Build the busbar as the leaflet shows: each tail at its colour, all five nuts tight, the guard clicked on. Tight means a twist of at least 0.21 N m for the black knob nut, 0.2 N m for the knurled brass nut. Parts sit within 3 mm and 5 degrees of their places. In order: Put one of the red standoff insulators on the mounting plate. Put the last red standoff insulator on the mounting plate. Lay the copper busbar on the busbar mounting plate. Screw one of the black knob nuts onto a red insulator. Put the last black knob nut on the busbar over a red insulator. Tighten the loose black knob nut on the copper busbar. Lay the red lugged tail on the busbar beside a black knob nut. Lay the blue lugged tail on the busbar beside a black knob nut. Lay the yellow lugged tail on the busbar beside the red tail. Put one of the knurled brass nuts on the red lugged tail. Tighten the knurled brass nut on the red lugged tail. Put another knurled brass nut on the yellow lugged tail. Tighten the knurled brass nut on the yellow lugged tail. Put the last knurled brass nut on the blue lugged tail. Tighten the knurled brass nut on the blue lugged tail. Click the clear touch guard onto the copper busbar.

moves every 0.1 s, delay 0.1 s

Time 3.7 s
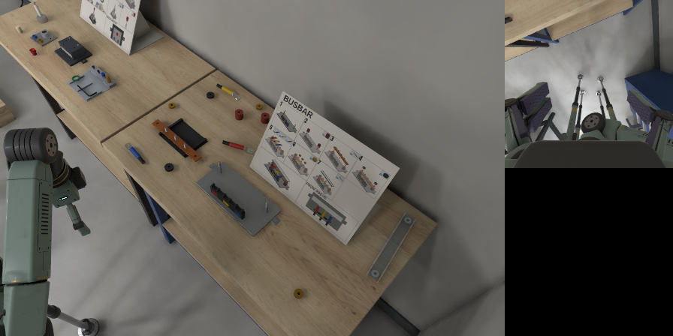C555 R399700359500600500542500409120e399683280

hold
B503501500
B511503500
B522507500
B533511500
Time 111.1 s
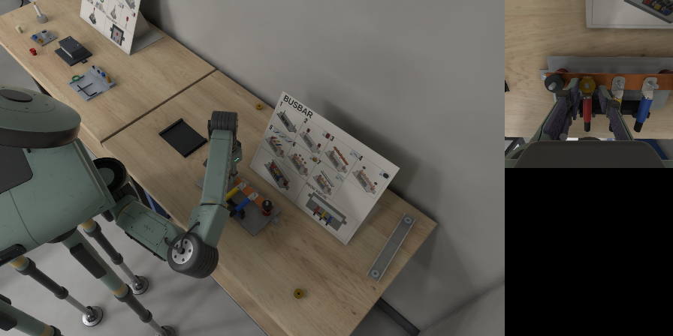C555 R484755423499600500571501429032e468713336

R498500503
hold
hold
hold
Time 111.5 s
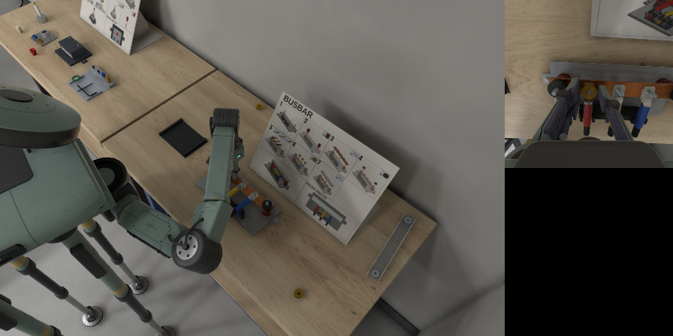C555 R485755425500600500574500432031e469714338

R500500500500499500483
hold
hold
R500500500
hold
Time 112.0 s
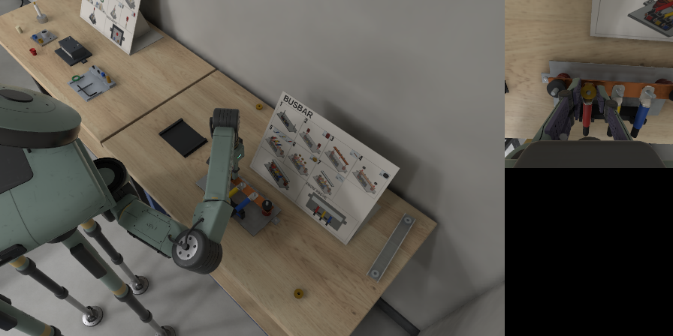C555 R485755425500600500574500433026e469714338

hold
R500500501500503500500
R500500501500516500500e495489499
R500500501500530500500
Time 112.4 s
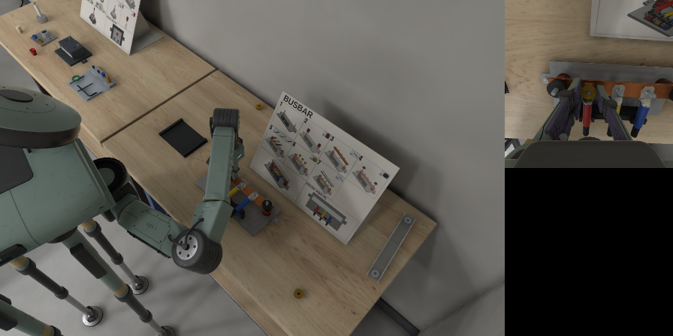C555 R485755425500600500573500432025e469713338

R500500501500537500500
R500500501500537500500
R500500501501531500500
R501500501501523500500
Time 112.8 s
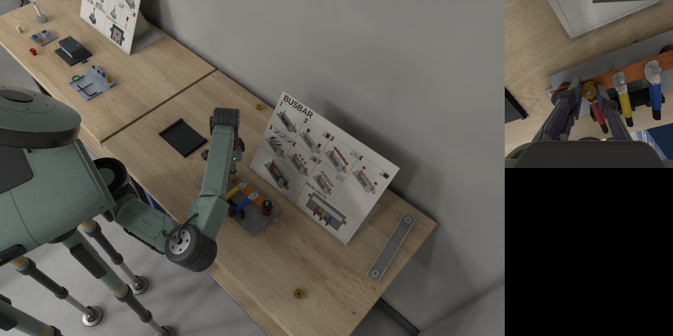C555 R485755425500600499535500406026e466707337

R500500501500514500500
R500500501500510500500
hold
hold
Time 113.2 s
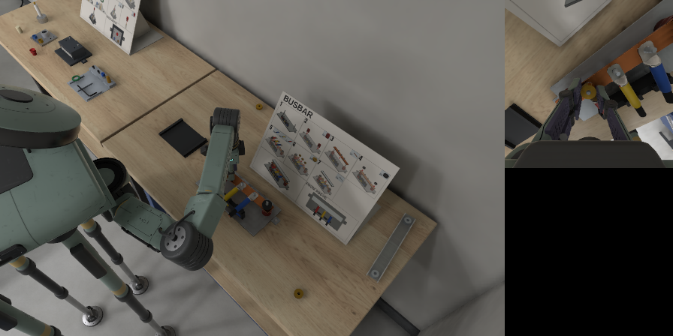C555 R485755424500600500512500401025e464704337

R500500501500501500516
hold
hold
hold
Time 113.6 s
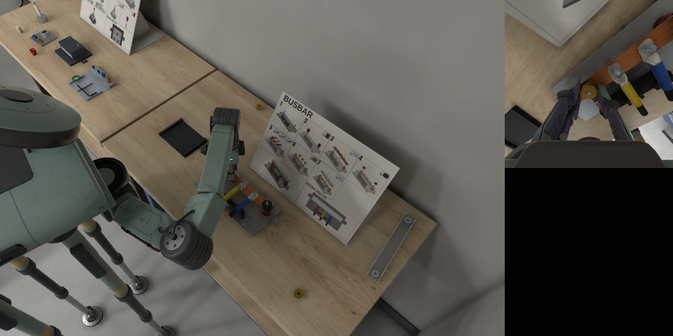C555 R485755425500600500510500401036e464703338

hold
hold
R500498501
R501485505
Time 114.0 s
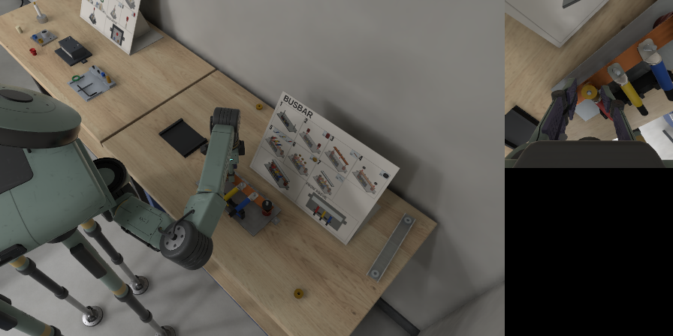C555 R485755425500600500510500401041e464703337

R503473512e508495513
R508476532500497500500e523500531
R514488551500494500500
R517496560500493500500
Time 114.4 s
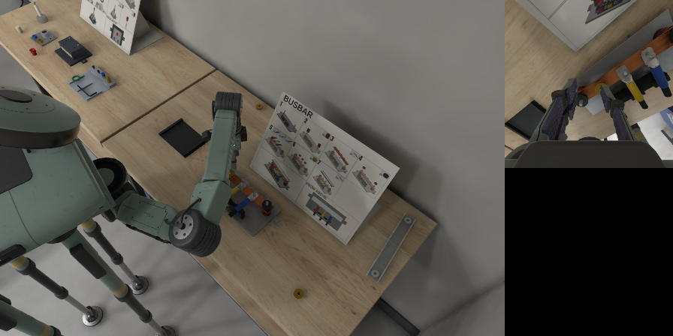C555 R487746434499600500513500401041e469702345

R517498562500493499500
R516500562500493499500
R516501562501493499500
R517501562501493499500
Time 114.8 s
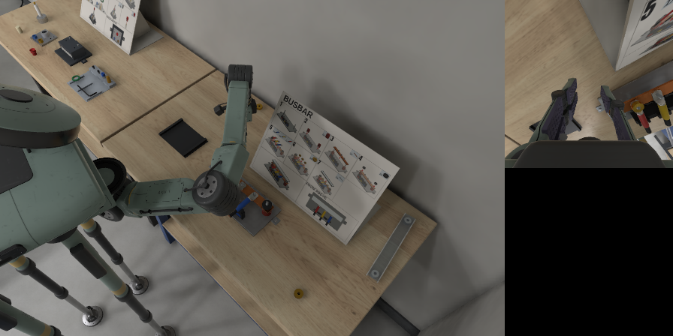C555 R495745461499600499523499403041e480701370

R517500562501493499500
R517500562501493499500
R517502561501493499500
R517506562501492499500
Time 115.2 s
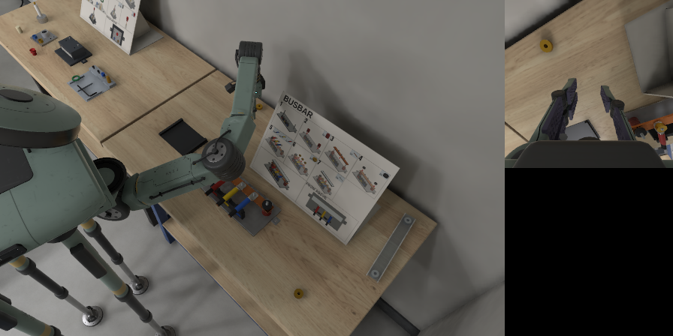C555 R502745487499600499533500406041e484703398

R516512559501492499500
R513524548501495498500
R509534535501497498500e491514534
R506533519
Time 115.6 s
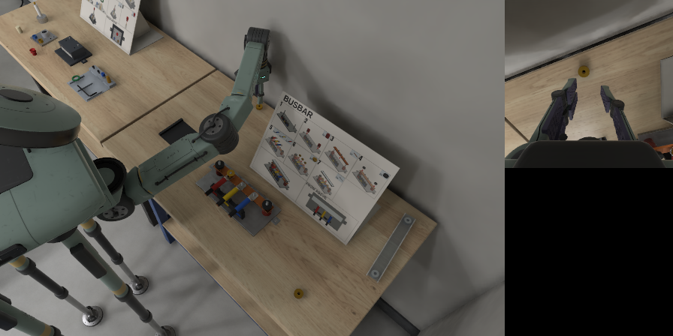C555 R508753510499600499542500409041e479709425

R503525506
R501514500
hold
hold
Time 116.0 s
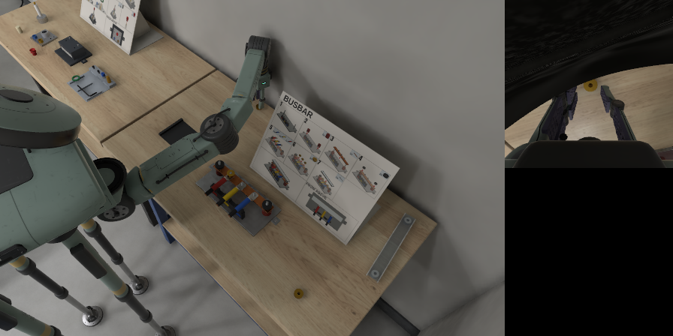C555 R509762513500600500542500409041e479713429

hold
hold
R502506500
R503512499
R502514499
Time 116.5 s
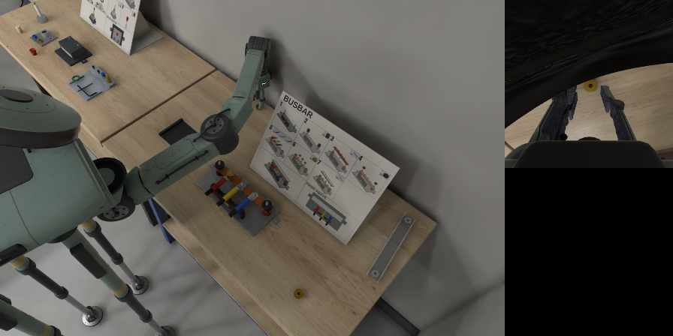C555 R510762513500600500542500409041e479714429

R501511499
R501505500
R501501500
hold
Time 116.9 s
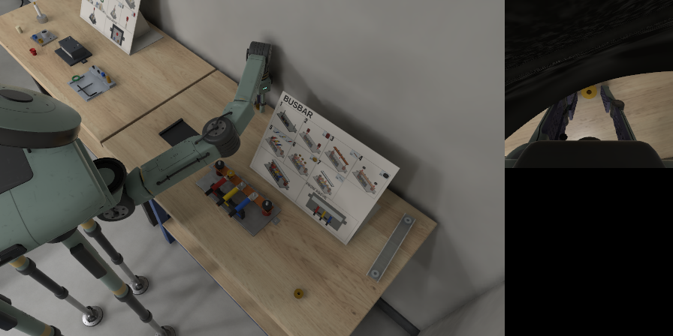C555 R510767512500600500542500409041e480716428

hold
R500500500500500500473
hold
hold
hold
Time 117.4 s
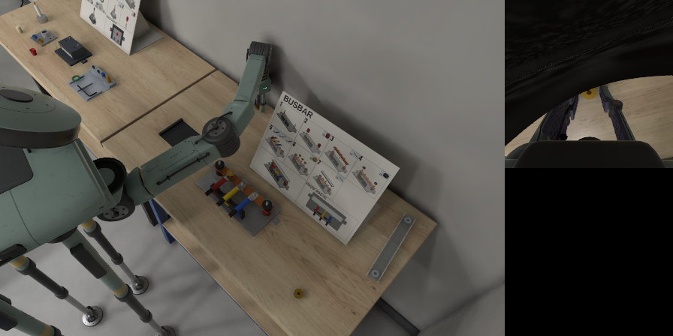C555 R510767513500600500542500409034e480716428

hold
hold
hold
hold
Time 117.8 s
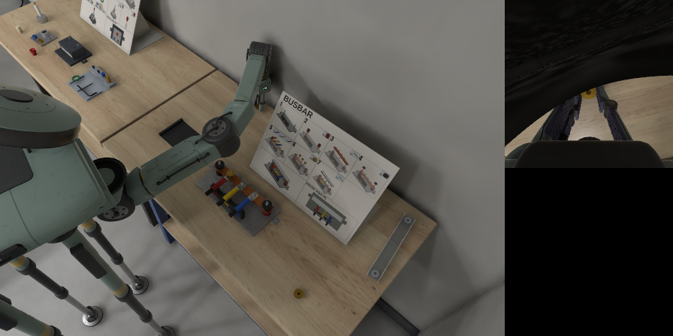C555 R511767512500600500542500409025e480716428

R500491500
R500475500
R497461494
R493453483
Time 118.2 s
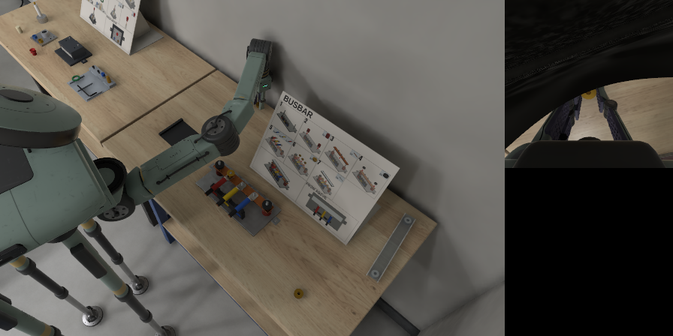C555 R511762512500600500542500409025e479714428

R489458468500498500500
R484472453500494501500
R481488445499492501500
R479496441499492501500
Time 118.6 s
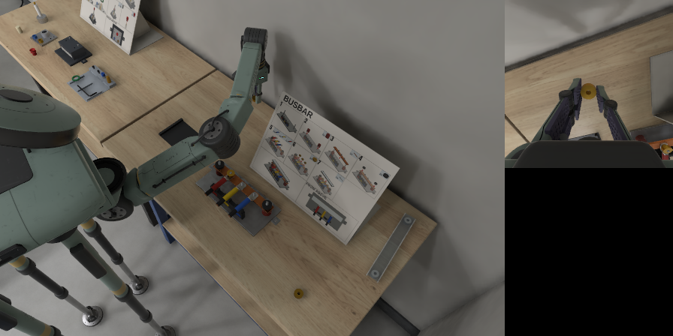C555 R505745497501600501547500412025e482702407

R480499441499493502500
R483500440499493502500e499495439
R487501439499493501500
R489500437499492501500
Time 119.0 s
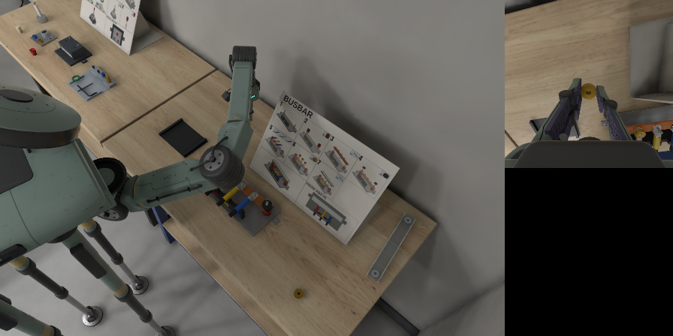C555 R497744475501600501556500417025e483700387

R493500438499492502500
R496501438499493502500
R499501437499493501500
R502500436499493500500
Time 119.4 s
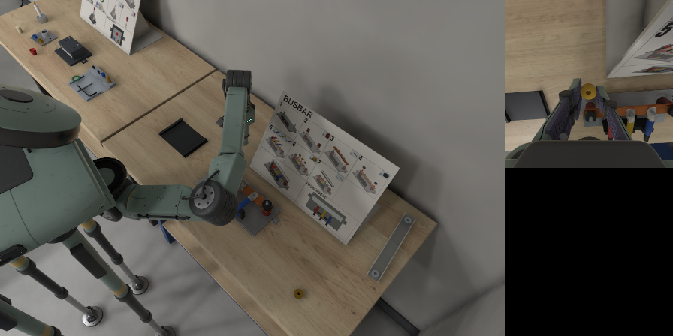C555 R494744448500600501564500424025e478703361

R503502440499493501500e477513450
R503504444499493501500
R502507457499495501500
R501512473
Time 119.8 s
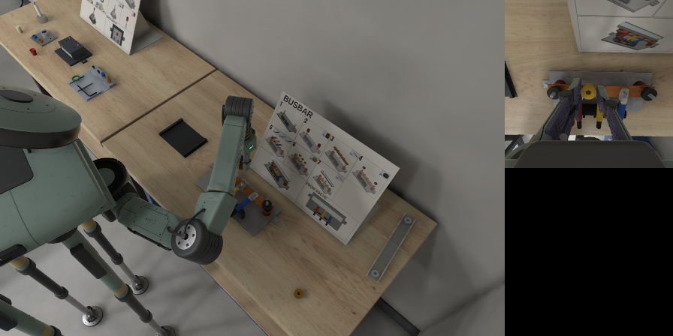C555 R494745422500600500572500431025e468709339

R501512487499499500500
hold
R500501499500500500500
hold
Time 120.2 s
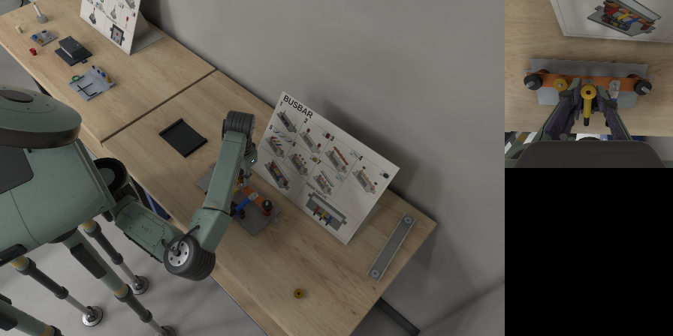C555 R495749415500600500574500433025e465713333

hold
R500503500
R500507500
R500513500
R500515500500503500500
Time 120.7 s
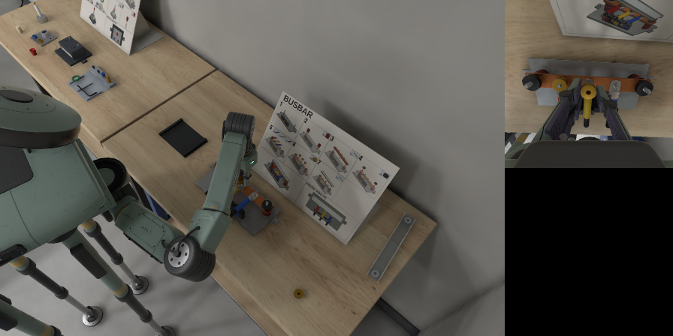C555 R495750415500600500574500432025e465714333

R500510500500518500500
R500503500501535500500
R500502500501543500500e490481498
R500502500500541500500
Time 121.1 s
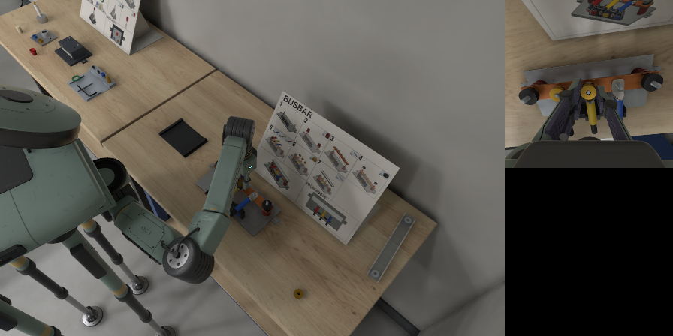C555 R495754415500600500554500416025e464713332

R500502500500525500500
R500502500500510500500
hold
hold
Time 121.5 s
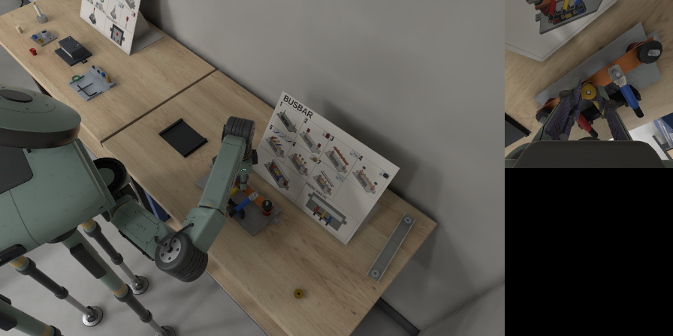C555 R495754415500600500517500401025e461707332

R500502500500500500510
R500502500500500500506
hold
hold
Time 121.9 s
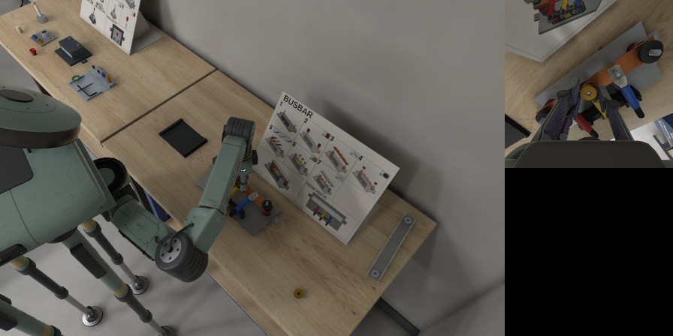C555 R495755415500600500517500401031e461708332

R500499500500497500500
R500499501500483500500
R500499501500468500500
R500499500500461501500
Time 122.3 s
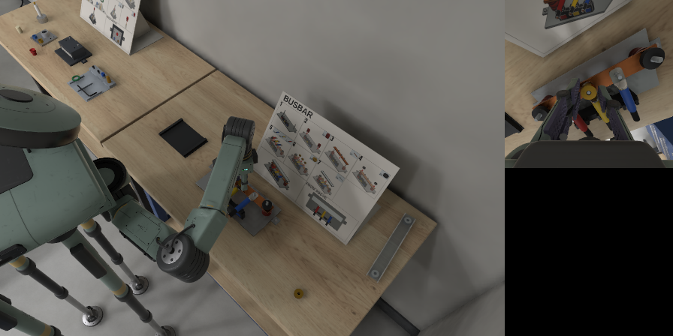C555 R495754415500600500533500406031e462709332

R500499500500462501500
R502500498500476500500
R505501498
R511500505
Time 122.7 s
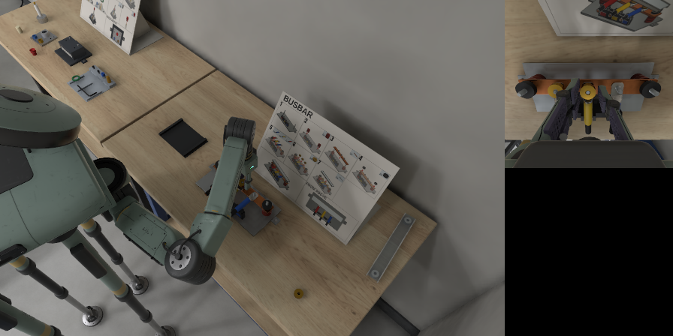C555 R495754414500600500570500429031e465716332

R516500514
R509500515e508492513
R496500509e502494505
R479500490500500499500e488499486
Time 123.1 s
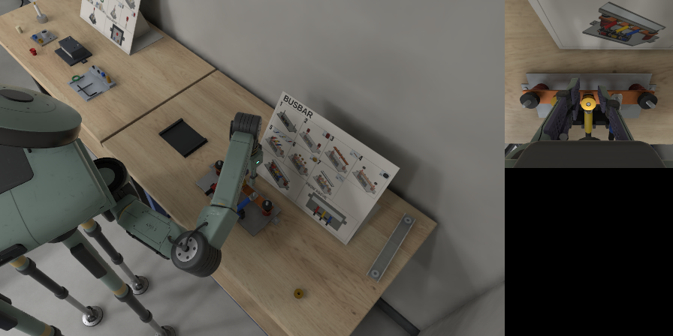C555 R499754419499600500570500429031e468715336

R470500473
R478500473
R498500487
R521501510
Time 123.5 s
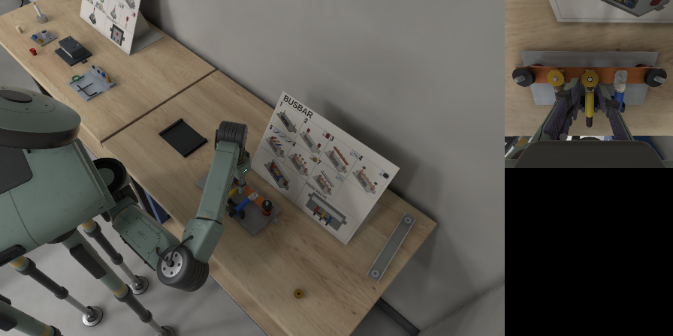C555 R491754410501600500570500429031e461716328

R531501527
R521501526
R501500513
R479499491
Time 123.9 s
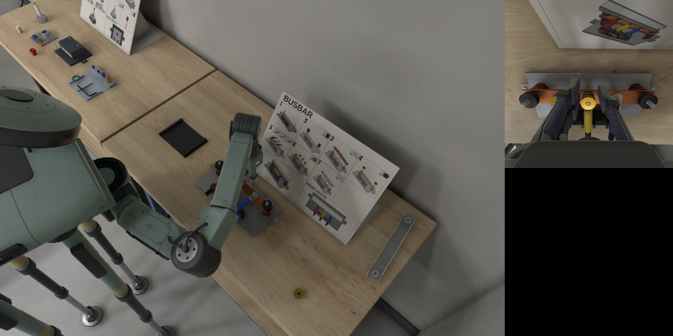C555 R499755419499600500570500429031e468715336

R469499473
R479500474
R499500488
R522501511
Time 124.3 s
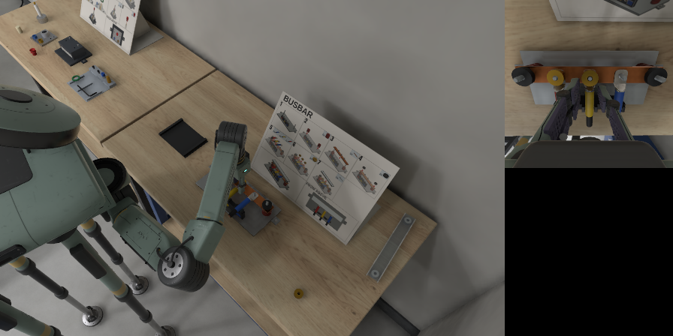C555 R490754410501600500570499429031e462716328

R531501528e524493529
R521501526e519492525
R500500512e506496509
R479499490e489500487
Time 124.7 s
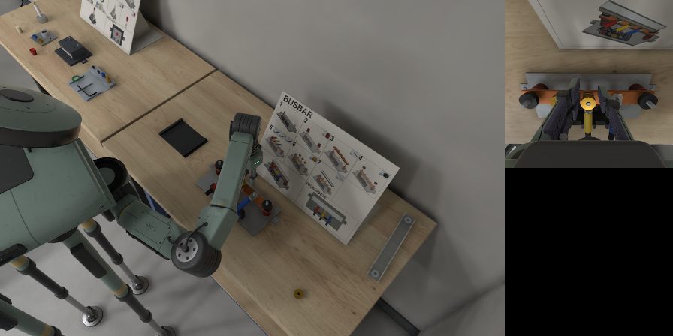C555 R499755419500600500570500429031e468715336

R470500473e476504471
R478500474
R498500487
R521501510
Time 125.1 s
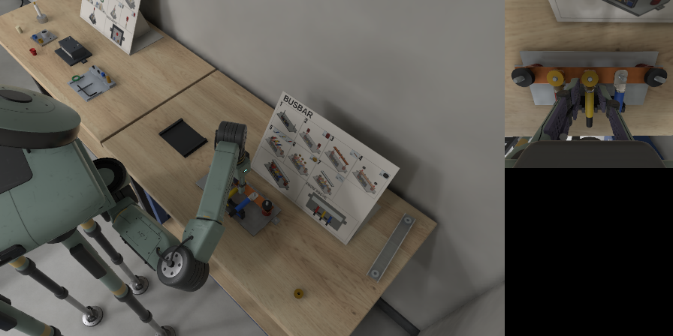C555 R490754411501600500570499429031e462716328

R531501527
R521501526
R501500513
R479499490
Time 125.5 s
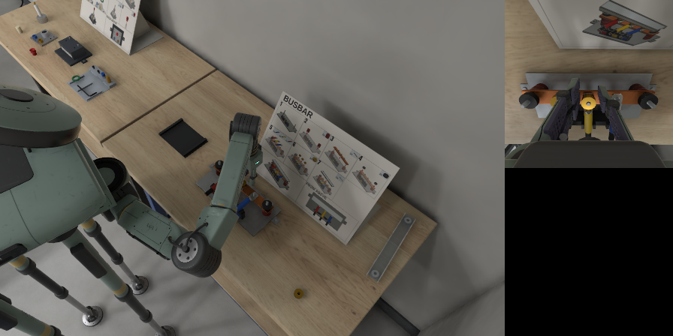C555 R499755419500600500570500429031e469715336

R470500473
R479500474
R498500487
R516501505e506497507
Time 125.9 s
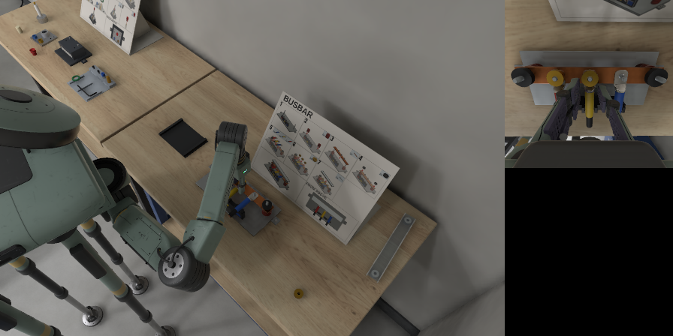C555 R490755411501600500570499429031e462717328

R521501518
R513500518
R498500511
R484500495
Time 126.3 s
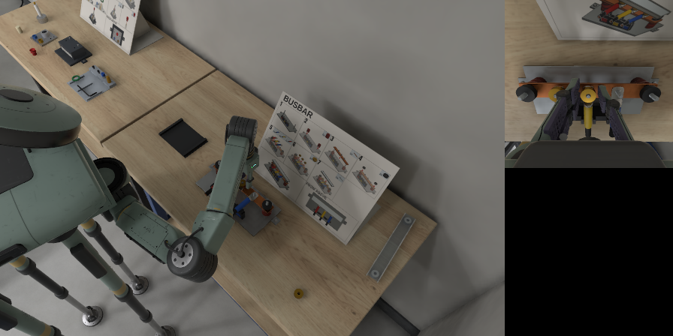C555 R496755416500600500570500429031e466716333

R478500483
R486500483
R502500489
R516501504
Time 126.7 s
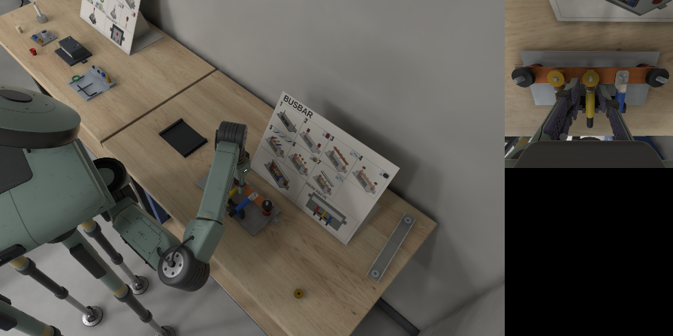C555 R490755411501600500570500429031e462717328

R521500517
R513500518
R498500512
R485500496
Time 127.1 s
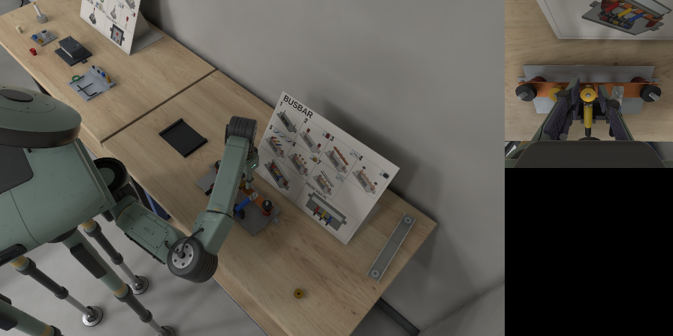C555 R496755416500600500570500429031e466716333

R478500483e483501481
R485500482e484503482
R501500489e493502492
R517501504
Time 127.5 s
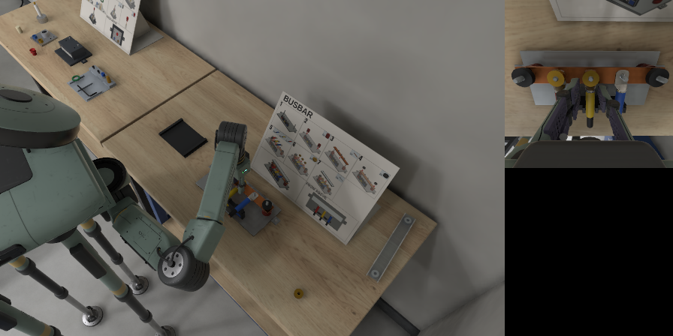C555 R491755410501600500570500429031e461717328

R521501517
R513501518
R498500511
R485500497
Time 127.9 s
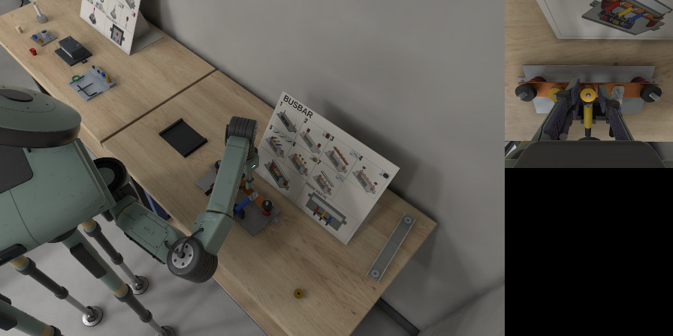C555 R496755416499600500570500429031e466716333

R478500483
R485500482
R499500488
R513500501
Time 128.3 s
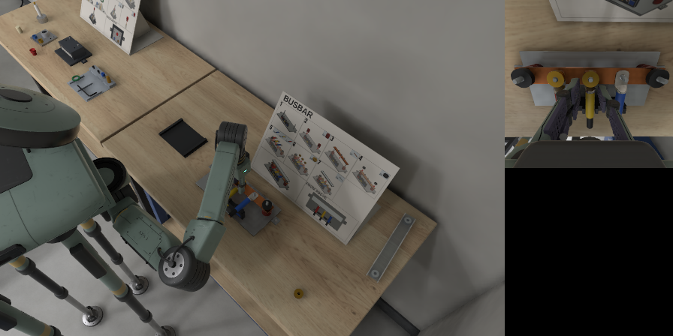C555 R490755411501600500570499429031e462717328

R517500512
R512500513500498500500
R505501508500496499500
R499501503500496500500
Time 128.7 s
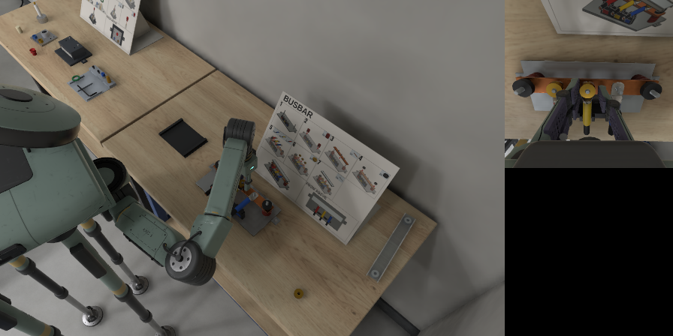C555 R495755414500600500572500431031e465717332

hold
hold
hold
R500499500500500500483
hold
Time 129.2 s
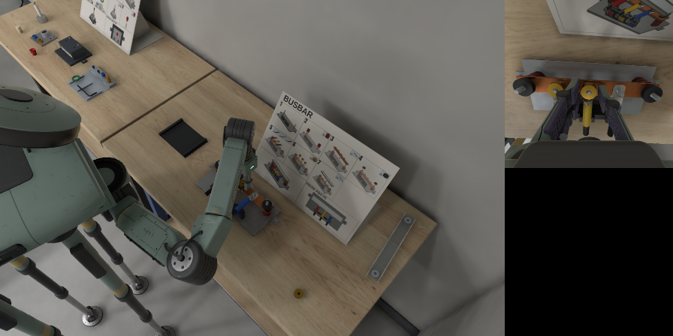C555 R495755415500600500574500433031e466717332

hold
hold
hold
hold
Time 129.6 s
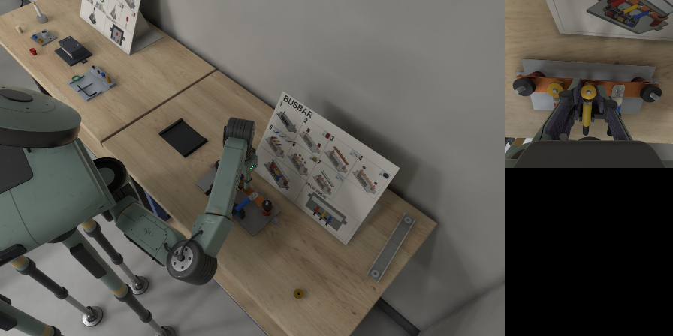C555 R495755415500600500574500433025e466717332

R500500501500503500500
R500500501500516500500e496491499
R500500500500530500500
R499500500500537500500
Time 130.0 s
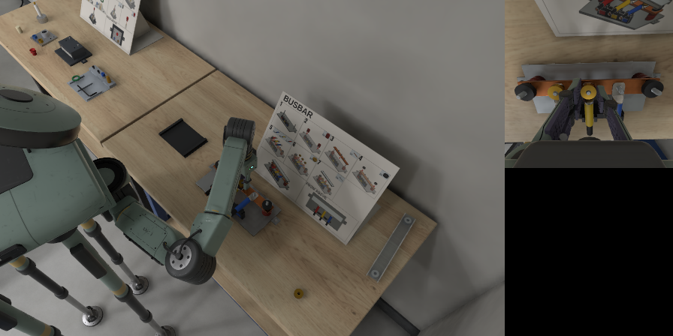C555 R495755415500600500563500423025e465716332

R500500501500537500500
R500500501501530500500
R500500500501522499500
R500500500500515499500
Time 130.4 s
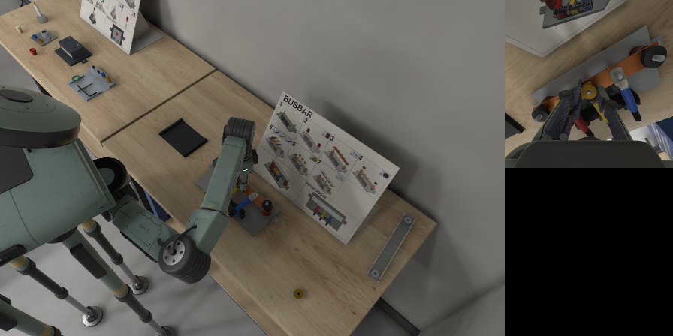C555 R494755415500600500522500402025e463710332

R501500500500510500500
hold
R500500501500502500500
hold
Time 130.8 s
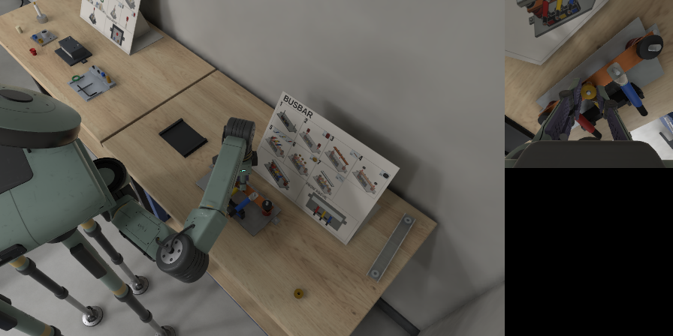C555 R495755415500600500511500401025e462709332

hold
R500500501500500500516
hold
R500500500
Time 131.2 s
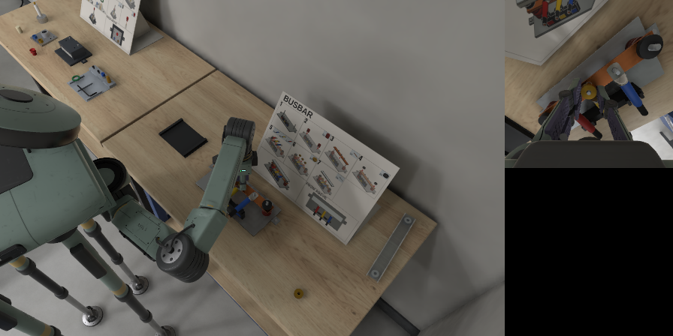C555 R495755415500600500510500401028e462708332

hold
hold
hold
R500498500
R501486497e496492500
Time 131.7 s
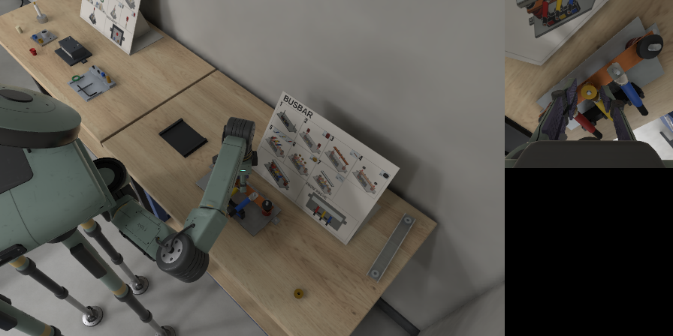C555 R495755415500600500510500400041e462708332

R504475492500501500500e492488498
R512476475500506500500e486492490
R520486458500511500500e480499482
R525494450500513500500
